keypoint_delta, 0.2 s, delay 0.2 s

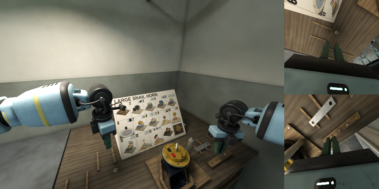R 349 399 346, -1 100 1, 100 1 -4, 8. L -141 327 317, 0 100 0, 56 0 -83, 16. Base. Camera 468, 0 34 94, 100 0 0

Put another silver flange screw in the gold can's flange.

R435434532507500492496500508 L500500500
